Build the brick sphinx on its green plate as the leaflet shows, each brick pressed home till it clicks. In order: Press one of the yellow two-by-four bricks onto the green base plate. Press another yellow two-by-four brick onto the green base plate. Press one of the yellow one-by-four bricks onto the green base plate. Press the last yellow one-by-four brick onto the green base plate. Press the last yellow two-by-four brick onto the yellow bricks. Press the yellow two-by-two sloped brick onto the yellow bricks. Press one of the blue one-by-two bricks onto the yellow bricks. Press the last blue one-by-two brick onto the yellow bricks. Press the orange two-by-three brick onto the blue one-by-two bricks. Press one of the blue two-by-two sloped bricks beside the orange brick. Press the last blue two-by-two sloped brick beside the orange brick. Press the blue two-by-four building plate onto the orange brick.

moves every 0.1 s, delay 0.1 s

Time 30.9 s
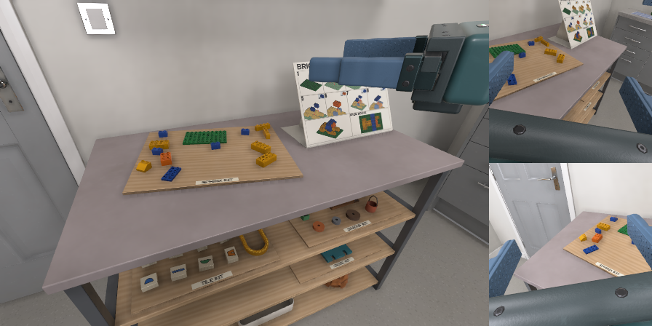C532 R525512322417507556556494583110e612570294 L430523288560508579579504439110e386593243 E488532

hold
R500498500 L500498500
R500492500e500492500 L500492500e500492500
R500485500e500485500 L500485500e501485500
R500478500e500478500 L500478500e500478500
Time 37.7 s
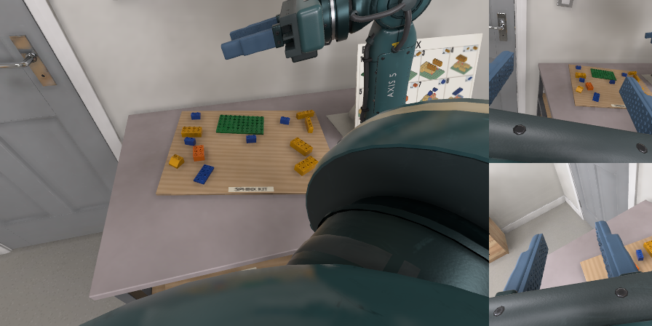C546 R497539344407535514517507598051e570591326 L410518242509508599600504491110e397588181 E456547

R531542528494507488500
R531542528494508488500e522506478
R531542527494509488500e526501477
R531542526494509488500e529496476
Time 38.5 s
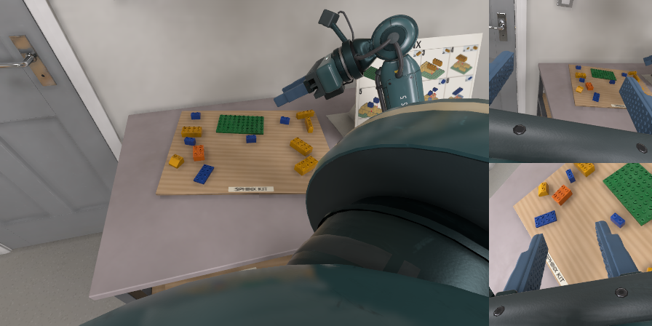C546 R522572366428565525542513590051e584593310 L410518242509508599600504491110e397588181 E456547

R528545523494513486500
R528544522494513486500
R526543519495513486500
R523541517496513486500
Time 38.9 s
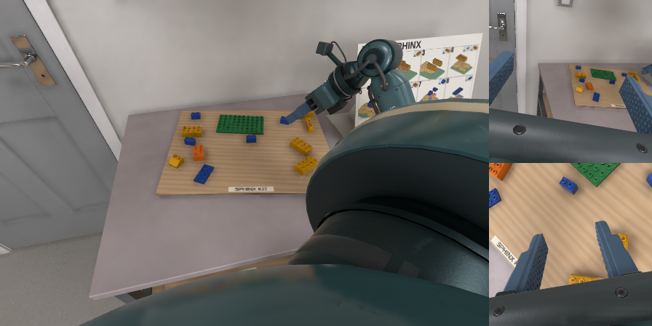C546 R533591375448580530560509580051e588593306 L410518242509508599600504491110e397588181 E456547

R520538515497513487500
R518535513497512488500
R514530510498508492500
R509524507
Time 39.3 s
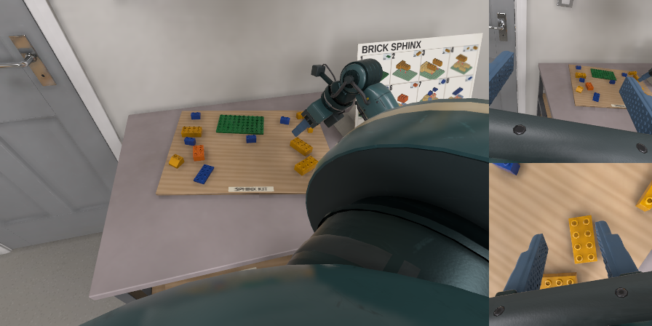C546 R542607381469589533574501568051e590592304 L410518242509508599600504491110e397588181 E456547

R504514503
R501504501
hold
hold
hold
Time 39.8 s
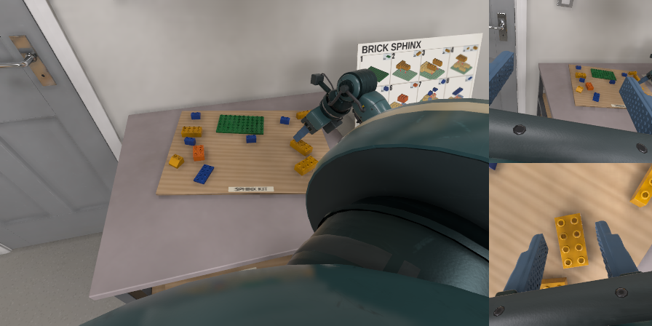C546 R543612383470589533574500567051e590592303 L410518242509508599600504491110e397588181 E456547

R500500498501502500500
R500503496501503501500
R500512496
R500520499500501500500
R500521500e495508493
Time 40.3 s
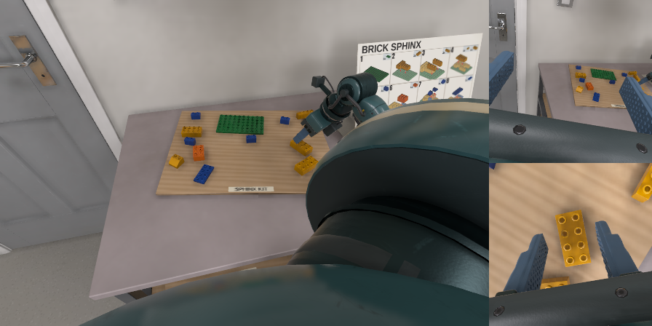C546 R543615381470589535576500565051e590594299 L410518242509508599600504491110e397588181 E456547

R499517500
R499510500
R500506500
hold
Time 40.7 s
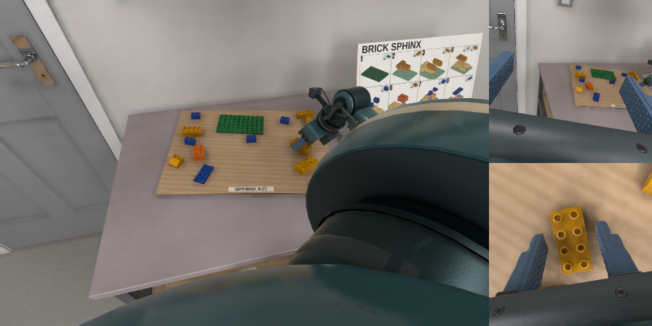C546 R543621382471589535576500564051e588596298 L410518242509508599600504491110e397588181 E456547

hold
R500500500500500500470
hold
hold
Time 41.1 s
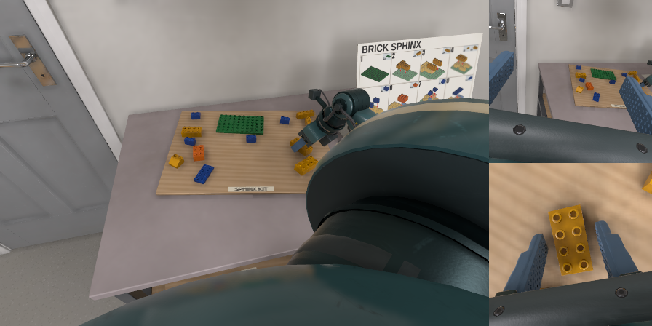C546 R543621382471589535576500564048e588596298 L410518242509508599600504491110e397588181 E456547

hold
hold
hold
R500498500
R499489501500499500500
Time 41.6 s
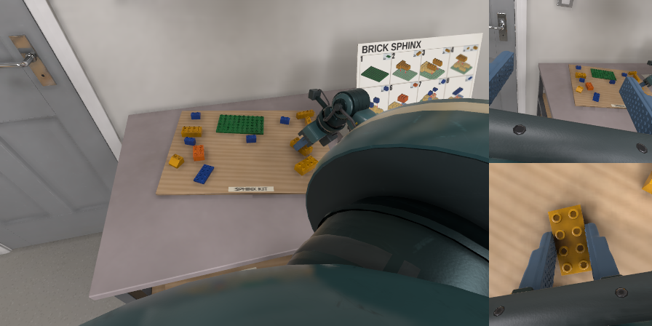C546 R543621382471589535576500564031e588596298 L410518242509508599600504491110e397588181 E456547

R495481503500498500500
R483480510500493500500
R471485517500487500500
R465490523500483500500
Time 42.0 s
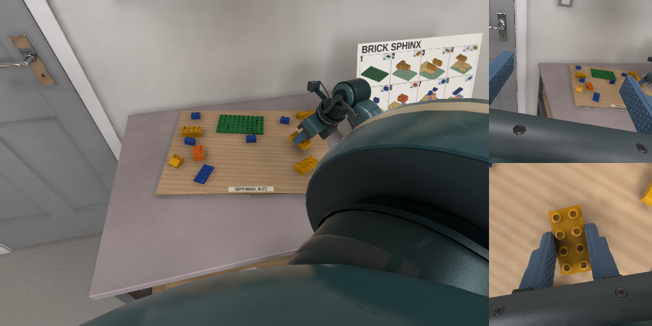C546 R540615383469589534574500568031e589594303 L410518242509508599600504491110e397588181 E456547

R463493524500482500500
R462495523500482501500e482486537
R462496523500482501500e477488535
R462496523501482501500e473488535
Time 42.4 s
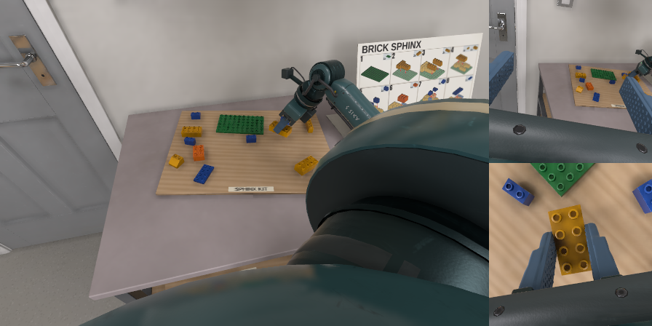C546 R525612393462589524554500584031e584587319 L410518242509508599600504491110e397588181 E456547

R462495524501482500500e469488533
R462495523501482500500e462489532
R462495523500482501500e457489530
R464497522500483501500e455489526
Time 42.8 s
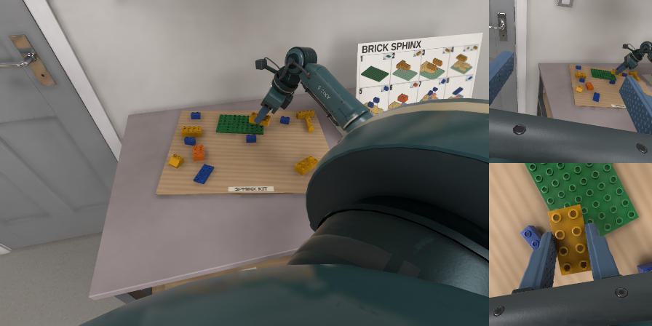C546 R509610402457589514531500595031e570582333 L410518242509508599600504491110e397588181 E456547

R467500520501484500500
R477506513501489500500
R488513506501495500500
R496513502
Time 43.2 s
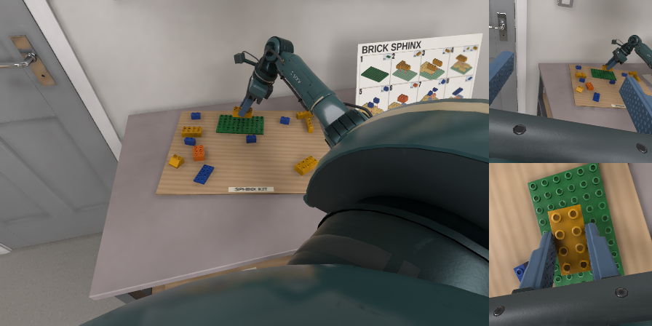C546 R497611410455589504510500600031e554577342 L410518242509508599600504491110e397588181 E456547

R498509500
R499504500
hold
R500501500
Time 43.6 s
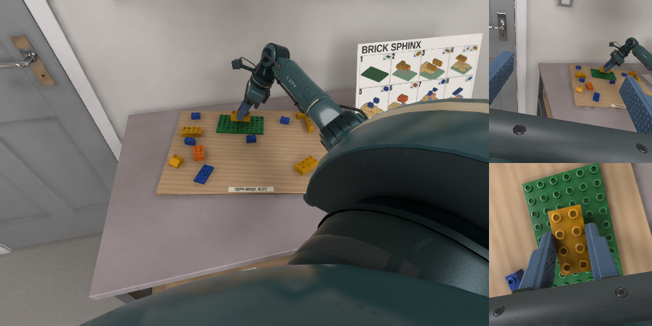C546 R495614410454589504509500600031e553578341 L410518242509508599600504491110e397588181 E456547

hold
hold
hold
R500506500499498500500
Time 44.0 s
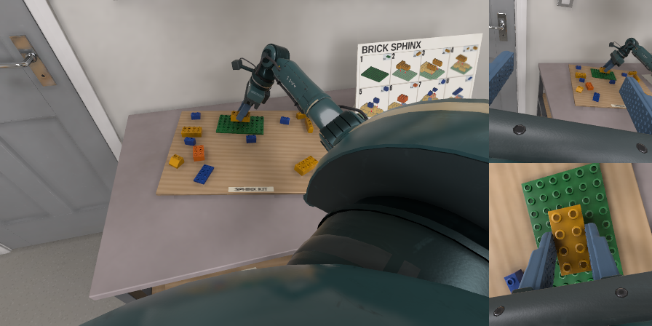C546 R495615410454589504509500600031e552578341 L410518242509508599600504491110e397588181 E456547

R500511500499497500500
R500511500500497500500
R500507500
R501509499500500499500
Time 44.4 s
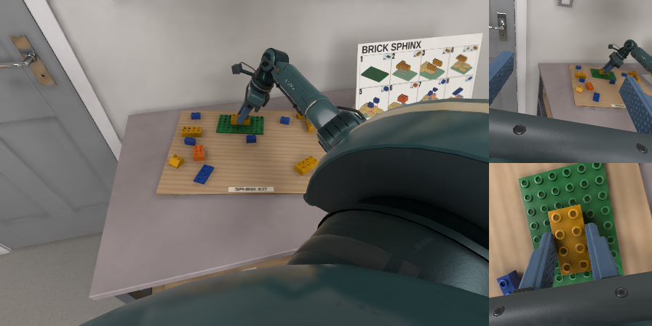C546 R495618410454589502505500600031e551578341 L410518242509508599600504491110e397588181 E456547

R501512499499500498500
R501514499
R501518499498500497500
R501518499498500498500
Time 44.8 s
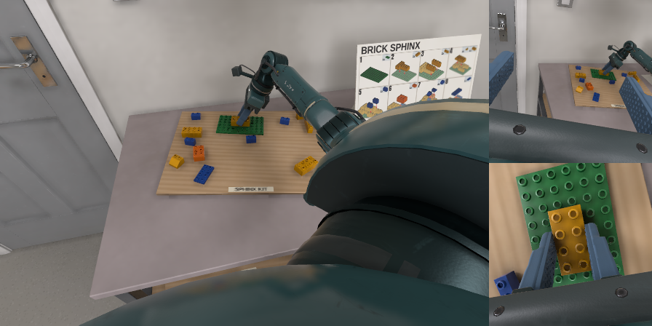C546 R495620411454589502505500600031e551579342 L410519242509507599600504491110e397588182 E456547

R501514499
R501508499499500499500
R501502500500500500500
R500501500
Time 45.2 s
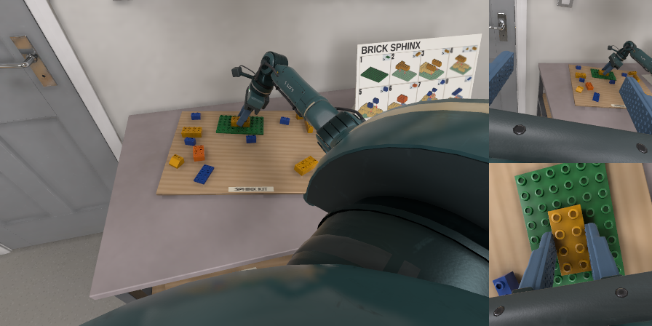C546 R495620411455589502505500600031e551579341 L410518242509508599600504491110e397588181 E456547

hold
R500501500
hold
R500501500500500500513
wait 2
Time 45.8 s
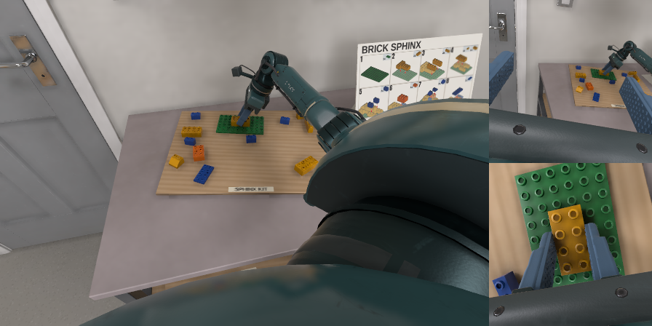C546 R495620410455589502505500600039e551579341 L410518242509508599600504491110e397588181 E456547

hold
R500497500
R500488500
R502478499
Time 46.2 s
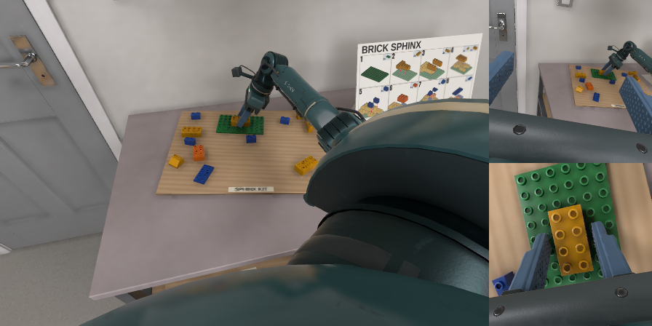C546 R495620410455589502505500600044e551579341 L410518242509508599600504491110e397588181 E456547

R510474490499505500500e517502495
R520477480499510500540
R529486471500515500500
R533494466500517500500e554509470
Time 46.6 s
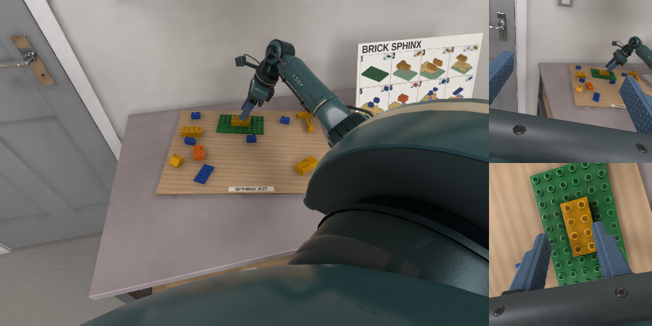C546 R501609405455589506515501599051e564580337 L410518242509508599600504491110e397588181 E456547

R535498463500518500500e552509464
R535498463499518501500e545509462
R535498463499518501500e536511460
R535499463499518500500e528515457
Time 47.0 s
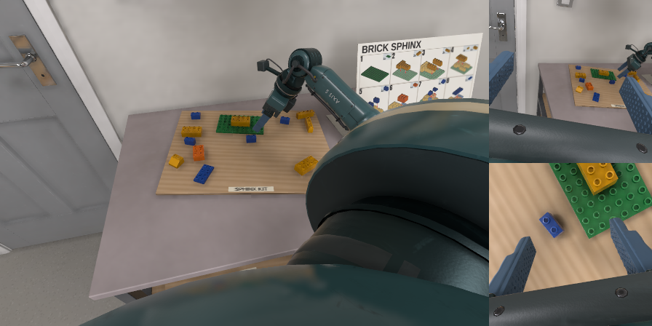C546 R514608392457589517537500593082e580583326 L410518242509508599599504491110e397588181 E456547

R536500463499518500500e521518455
R537500463499518500500e517519453
R538499463499519499500e513518452
R537500464499519499500
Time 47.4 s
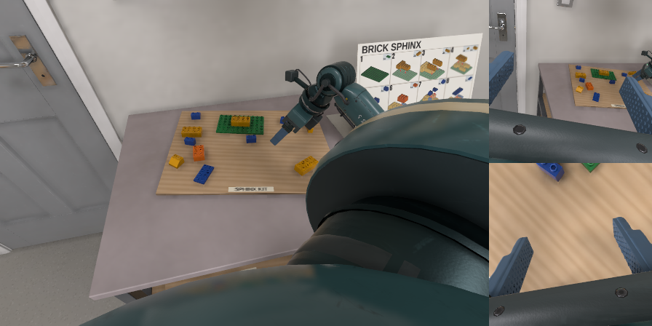C546 R529607377462589527559501581084e590590307 L410518242509508599600504491110e397588181 E456547

R533505467499516500500
R527510473500513500500
R517515484500508499500
R506518494
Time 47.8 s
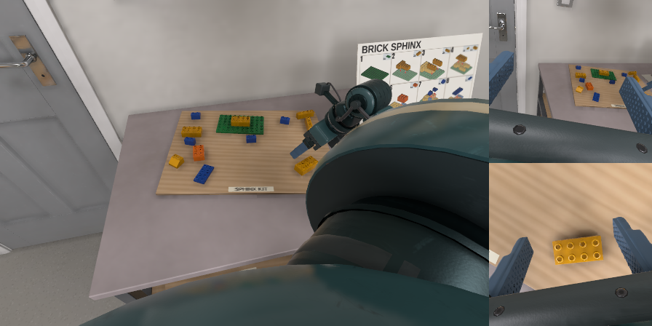C546 R542609364470589535576501565084e593596288 L410518242509508599600504491110e397588181 E456547

R501513499
hold
hold
hold
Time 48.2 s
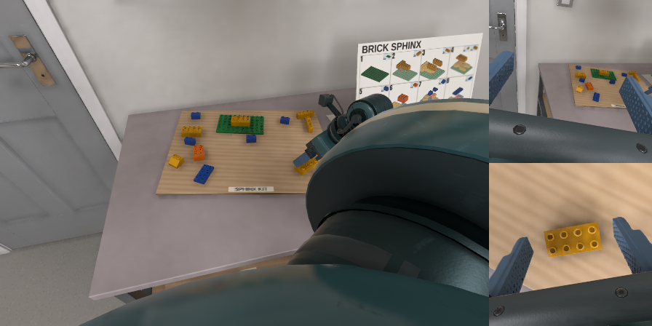C546 R544614362471589536578500563084e592597283 L410518242509508599600504491110e397588181 E456547

R500508500499502500500
R500515499499504500500
R499517499
R500515499
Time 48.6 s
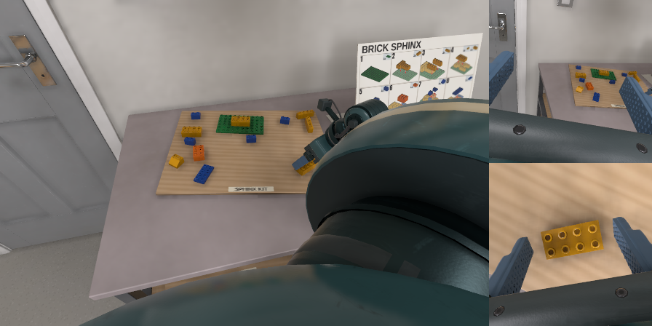C546 R544618362473589536580501560084e592598282 L410518242509508599600504491110e397588181 E456547

R500510500
R500506500
R500502500
hold
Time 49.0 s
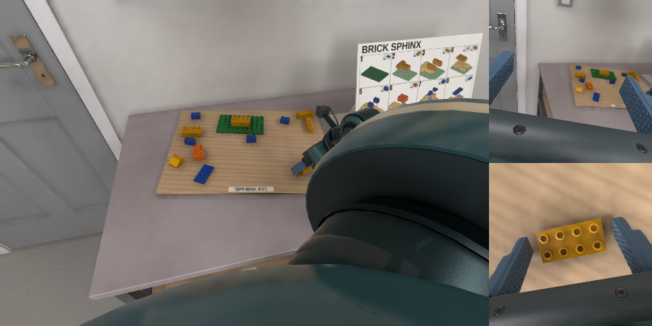C546 R544621362473589536580501560084e591599280 L410518242509508599600504491110e397588181 E456547

R500500500500500500470
hold
R500500500
hold
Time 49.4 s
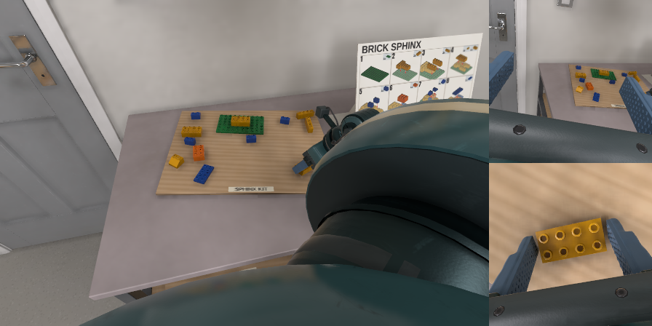C546 R544621362473589536580501560064e591599280 L410518242509508599600504491110e397588181 E456547

hold
hold
R500498500
R498489502500499500500
R495479506500497500500
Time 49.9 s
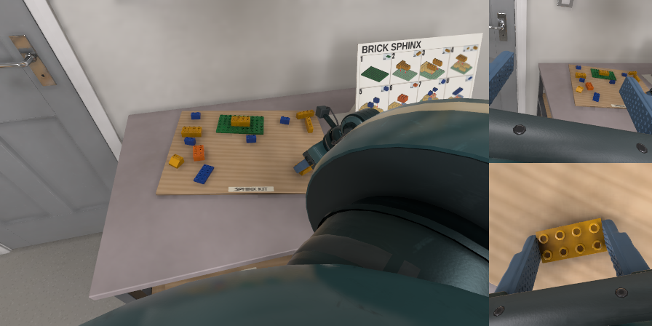C546 R544621362473589536580501560063e591598280 L410518242509508599600504491110e397588181 E456547

R487478518500491500500
R478485529500485500500
R473490536500482500500e495487551
R472492538501481500500e492485550
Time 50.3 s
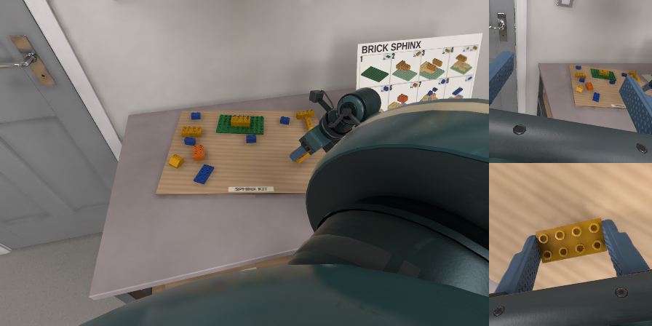C546 R538614368469589532572501569063e592595293 L410518242509508599600504491110e397588181 E456547

R472493538501480500500e490482549
R472494538500480500500
R472494538500481501500
R472494537501481501500
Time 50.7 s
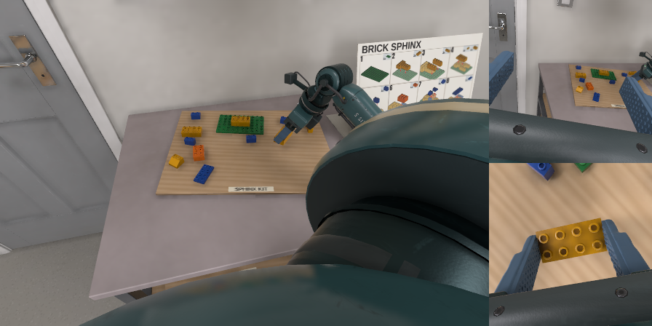C546 R527611384461590522550501587063e588587314 L410518242509508599600504491110e397588181 E456547

R473494537501481501500e472481541
R474494536501481500500e464486538
R474495535501482500500e457488536
R475497533501483500500
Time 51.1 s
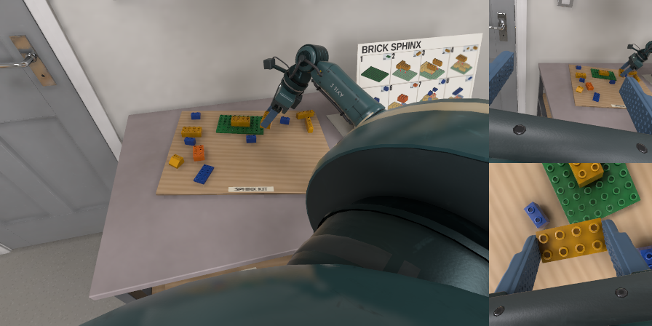C546 R515608399456589510524501597063e576579331 L410518242509508599600504491110e397588181 E456547

R481504524501487501500
R489512513500493500500
R495514505500497500500
R498510501
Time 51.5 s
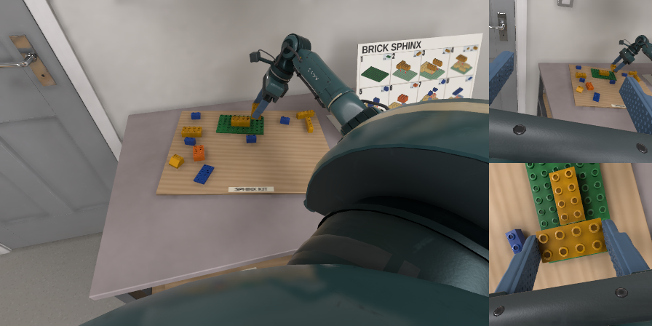C546 R508610409455589502507501600063e562575340 L410518242509508599600504491110e397588181 E456547

R499505500
R499502500
hold
hold
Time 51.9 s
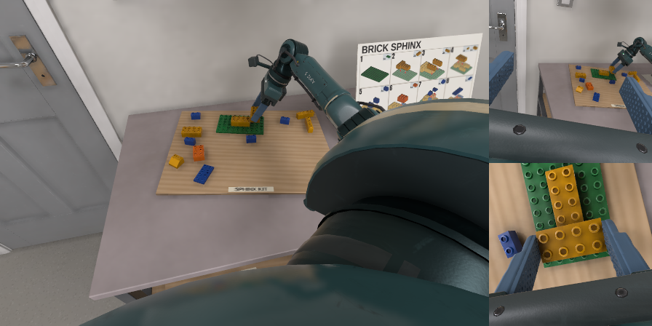C546 R507612410455589502506501600063e561576340 L410518242509508599600504491110e397588181 E456547

hold
R501504500501500500500
R502507499
R502510499
R500510500
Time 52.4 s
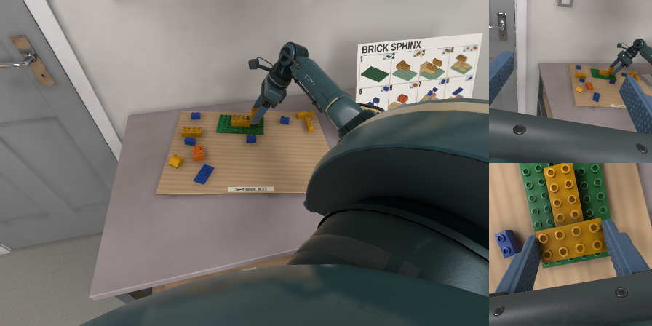C546 R508614410455589503506500600063e561576340 L410518242509508599600504491110e397588181 E456547

R498510500
R498508500
R499507500
R500506500
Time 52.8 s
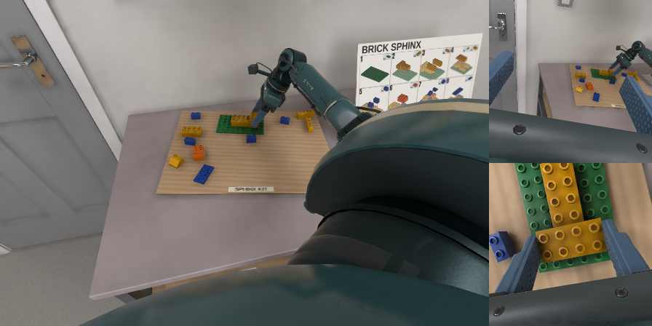C546 R507618410455589503506500600063e561578339 L410518242509508599600504491110e397588181 E456547

R500504502
hold
R500501499
R500501496
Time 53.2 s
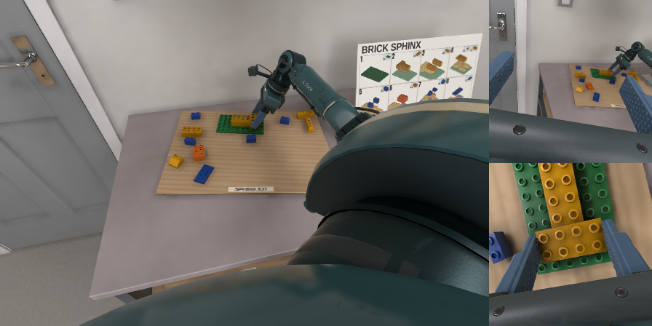C546 R507619410455589503505500600063e560578340 L410518242509508599600504491110e397588181 E456547

R500502498
R500504502
R500511502499501498500
R501517499499501497500
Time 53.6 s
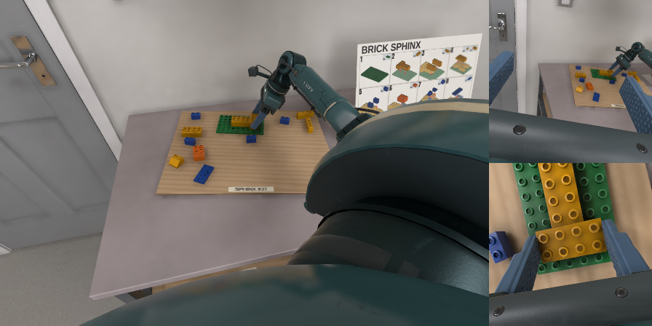C546 R507619410455589502506500600063e561578340 L410518242509508599600504491110e397588181 E456547

R501518498
R501515498499500499500
R500508499499500499500
R500502499500500500500
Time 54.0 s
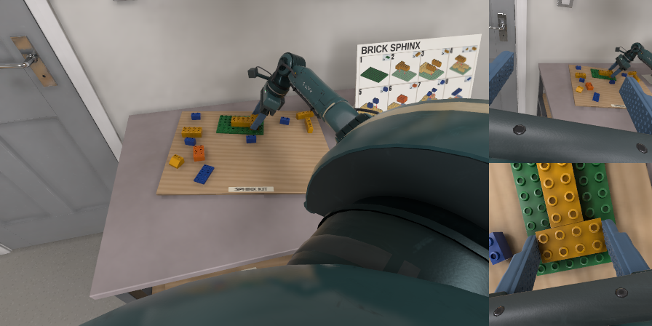C546 R507620410455589503506500600063e561578340 L410519242509507599600504491110e397588182 E456547

R500501500
hold
R500501500
hold
R500501500500500500513
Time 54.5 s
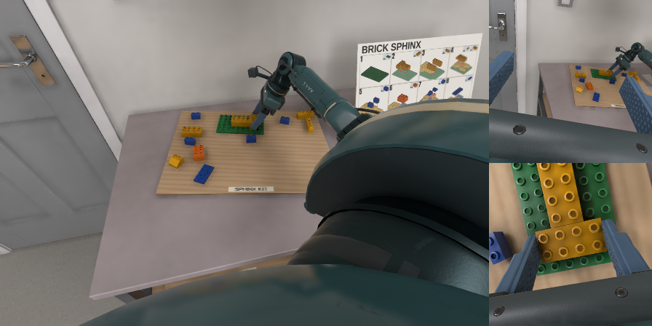C546 R507620410455589503506500600063e561578339 L410518242509508599600504491110e397588181 E456547

hold
hold
hold
R500497500
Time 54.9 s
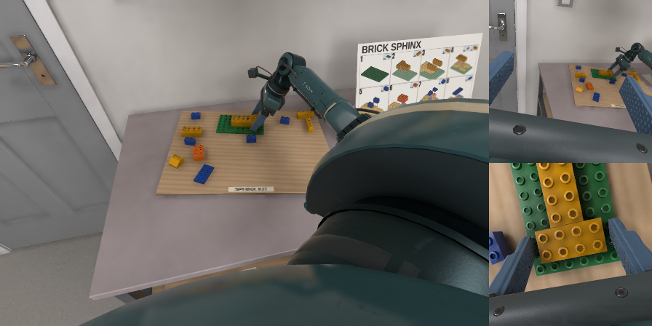C546 R507620410455589503506500600076e561578339 L410518242509508599600504491110e397588181 E456547

R500487500
R502477501501502500500e503496502
R509474503501507500500
R516479505500513501504
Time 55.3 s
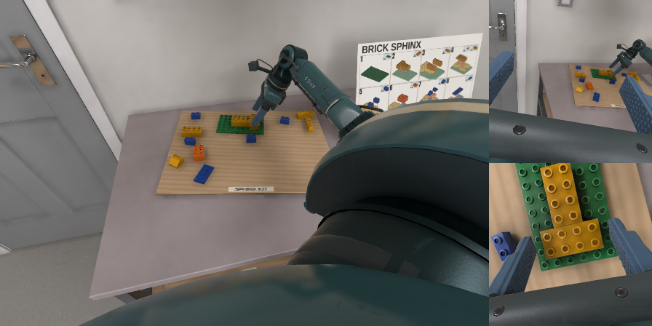C546 R509613410455589506510499599076e563577339 L410518242509508599600504491110e397588181 E456547

R521487508500517501500
R523495509500519501500
R525498509500520501500
R525498509500520501500
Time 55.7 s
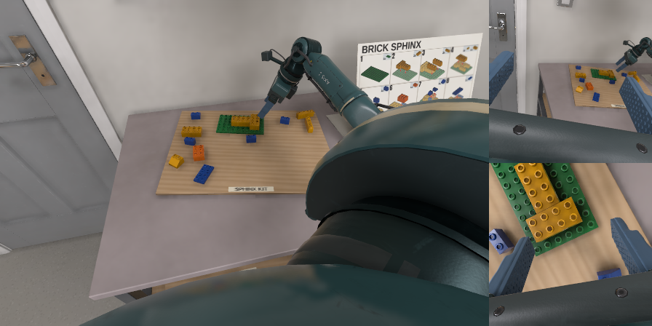C546 R518609414457589517536499593080e571575336 L410518242509508599600504491110e397588181 E456547

R524498509500519501500
R525499509501519501500e513502491
R525499508501519501500
R525499508501519501500
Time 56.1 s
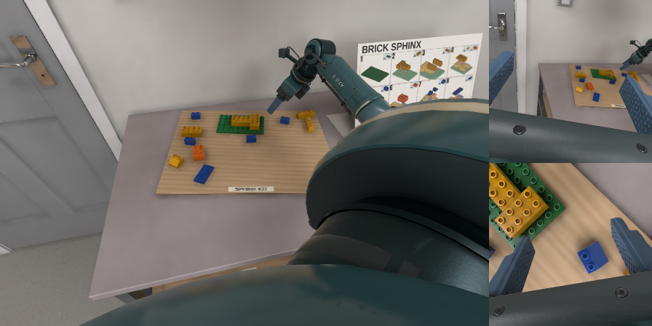C546 R529609417462588530561499580080e577576333 L410518242509508599600504491110e397588181 E456547

R526498509501520501500
R526498509501520501500
R525498508501519501500
R525499508501519500500
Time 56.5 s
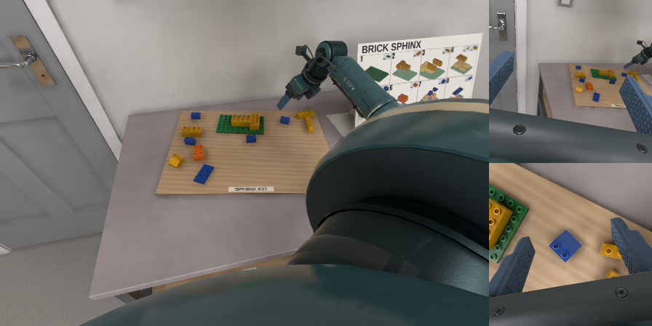C546 R538608421470587539579500562080e580575331 L410518242509508599600504491110e397588181 E456547

R526499508501520500500e504502496
R526499508501520501500e502504496
R524503507500518501500
R521507506501515500500
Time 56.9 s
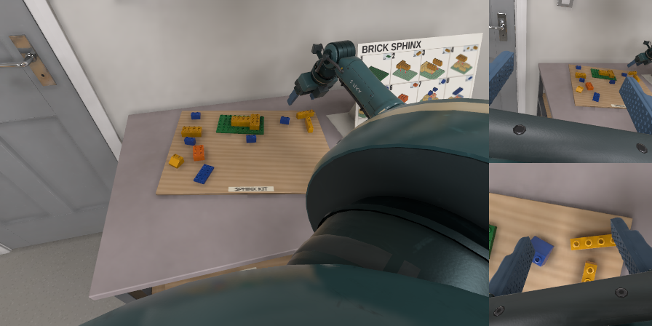C546 R549607424481586547593500537080e582576329 L410518242509508599600504491110e397588181 E456547

R513515503500510500500
R505519501500504500500
R501513501
R500505500
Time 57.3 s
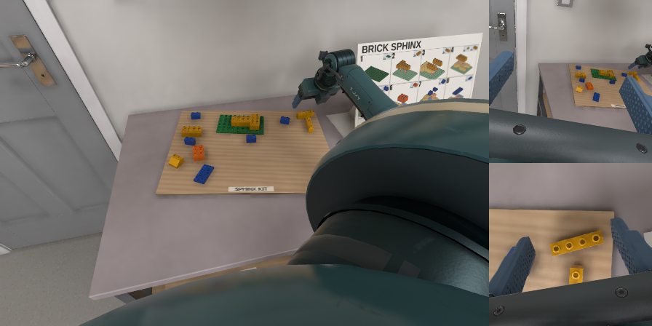C546 R553613425486586549596500526080e582578327 L410518242509508599600504491110e397588181 E456547

hold
hold
R500501501500497500504
R499502503500494500500
R500507502500495500500
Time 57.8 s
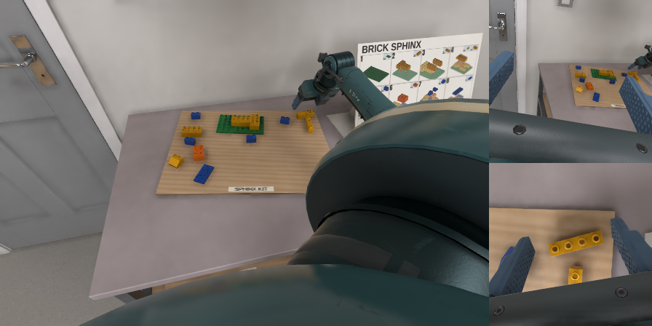C546 R553614426486586549596500528083e582578327 L410518242509508599600504491110e397588181 E456547

R500513501
R500516500
R499514500
R500510500
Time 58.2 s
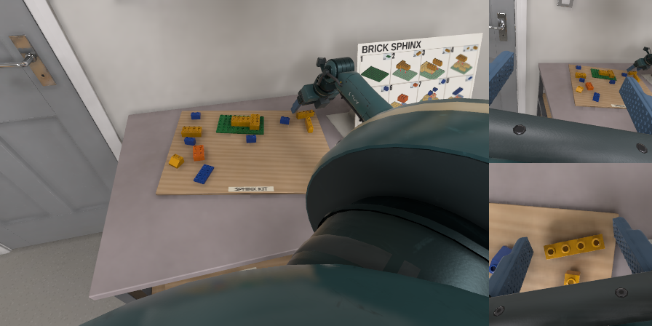C546 R553618426484586549595500532084e581579327 L410518242509508599600504491110e397588181 E456547

R501506500
R500502500
hold
R500500500500499500470
